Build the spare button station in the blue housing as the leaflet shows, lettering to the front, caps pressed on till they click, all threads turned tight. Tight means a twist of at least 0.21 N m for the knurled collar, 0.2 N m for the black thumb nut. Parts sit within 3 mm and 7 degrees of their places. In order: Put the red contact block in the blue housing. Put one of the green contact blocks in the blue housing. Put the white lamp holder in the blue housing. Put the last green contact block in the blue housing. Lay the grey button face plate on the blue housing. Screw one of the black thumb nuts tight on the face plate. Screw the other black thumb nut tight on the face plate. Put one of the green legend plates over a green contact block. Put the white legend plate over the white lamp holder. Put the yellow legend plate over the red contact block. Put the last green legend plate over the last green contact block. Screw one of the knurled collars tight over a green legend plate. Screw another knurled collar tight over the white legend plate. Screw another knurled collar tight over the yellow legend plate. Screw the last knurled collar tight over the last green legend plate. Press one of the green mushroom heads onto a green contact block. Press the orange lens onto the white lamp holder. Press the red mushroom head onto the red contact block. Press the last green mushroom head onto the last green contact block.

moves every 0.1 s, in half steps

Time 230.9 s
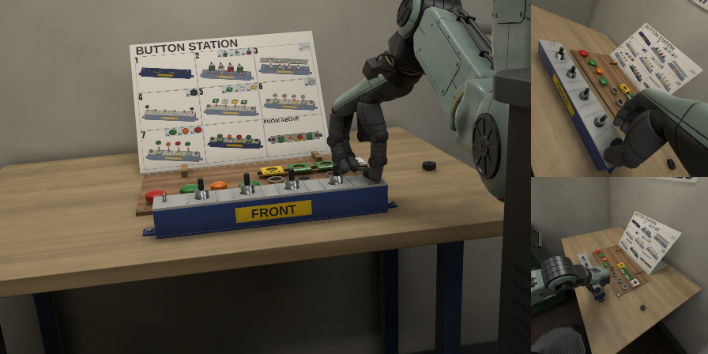C517 R531567476500600500444500583044t523520650i530583650m508582650r487548580e557534369

R485502513t498509499
R491500518t496510498
R495500522t495511498
R506500526t493512498
R517500524t491509498
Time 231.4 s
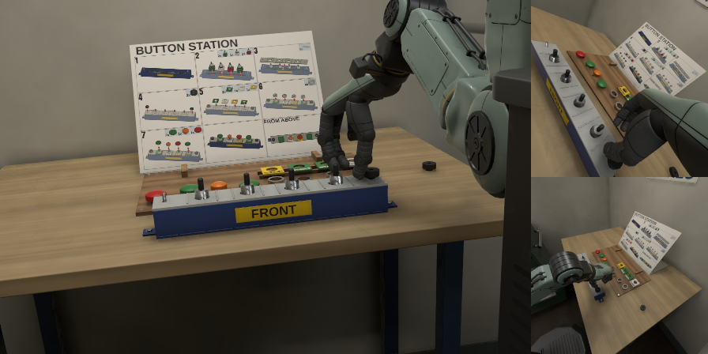C517 R528567481499600499444500583035t528529649i530583650m508582650r487548580e557534374

R528500516t488507498
R531502500t490500499
R527502486t494496500
R518502478t497495501
R508502475t500492502
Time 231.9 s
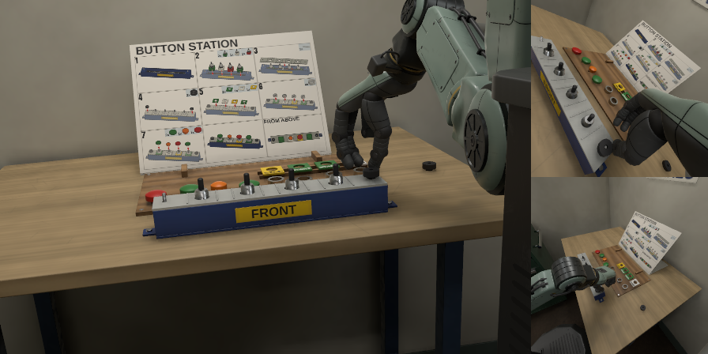C517 R535567482499600500444499583025t513539646i530583650m508582650r487548580e557534374

R501504473t503490503
R494504474t506490503
R485504476t509491503
R476504481t512495502
R472504492t513500501
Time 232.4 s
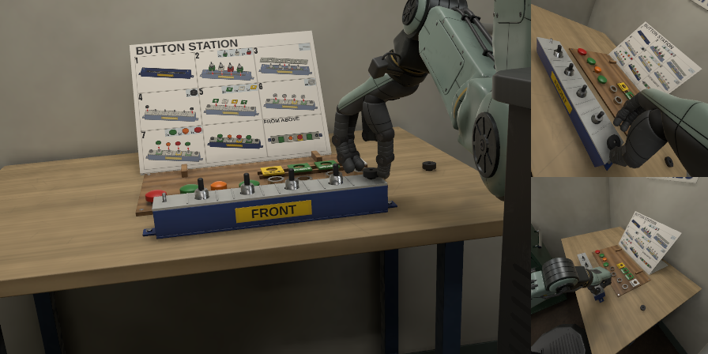C517 R533567477500600500444500583042t513522650i530583650m508582650r487548580e557534369

R475502505t511505500
R480500514t507509499
R487500521t503510498
R493500524t500511498
R505500525t497510498
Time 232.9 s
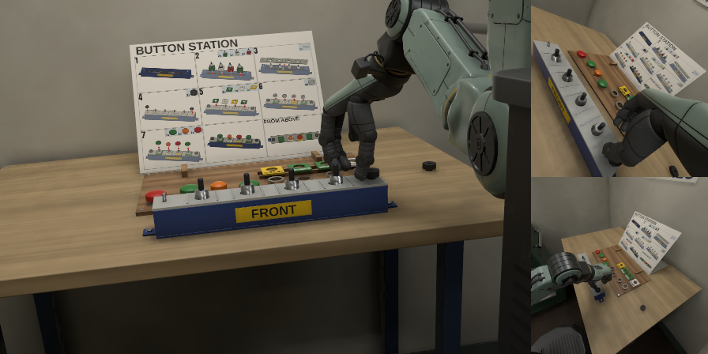C517 R528567480500600500444500583037t528527649i530583650m508582650r487548580e557534373

R516500523t495508499
R524502511t493503500
R530502499t491499500
R538502487t491496501
R540502480t492491502
